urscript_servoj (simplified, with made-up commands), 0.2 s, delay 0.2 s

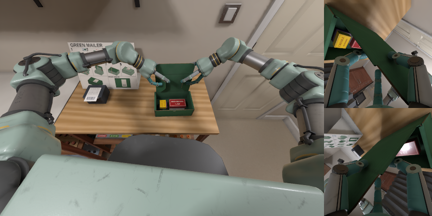R joints 82 34 -86 75 -74 77 -25, 565 -66 1049, -11 74 -67, -86 -41 -31, 53, tips 0 -35 146, 30 15 146, -31 17 146. L joints 82 40 -88 96 -84 53 14, 549 43 1049, 11 -74 -66, 94 -14 31, 54, tips 0 35 147, 31 -16 146, -30 -17 147. Torso joints 435. Base. Head 6 56. Camera 98 8 1458, 54 6 -84, 11 -99 0
right: servoj([1.4385, 0.6008, -1.4955, 1.3151, -1.2926, 1.3492, -0.4349])
right: rq_move(160)
right: set_thumb([0.000, -0.035, 0.146])
right: set_index([0.030, 0.015, 0.146])
right: set_middle([-0.031, 0.017, 0.146])
left: servoj([1.4394, 0.7038, -1.5325, 1.6780, -1.4574, 0.9281, 0.2511])
left: rq_move(159)
left: set_thumb([0.000, 0.035, 0.147])
left: set_index([0.031, -0.016, 0.146])
left: set_middle([-0.030, -0.017, 0.147])
set_torso([0.435])
set_base([0.000, 0.000, 0.0000])
set_head([0.1082, 0.9860])

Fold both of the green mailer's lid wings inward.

right: servoj([1.4684, 0.6818, -1.5178, 1.2775, -1.2638, 1.4477, -0.3194])
right: rq_move(159)
right: set_thumb([0.000, -0.034, 0.147])
right: set_index([0.031, 0.016, 0.146])
left: servoj([1.4625, 0.8303, -1.5412, 1.7291, -1.3911, 0.9789, 0.3960])
left: set_thumb([0.000, 0.034, 0.146])
left: set_index([0.032, -0.017, 0.146])
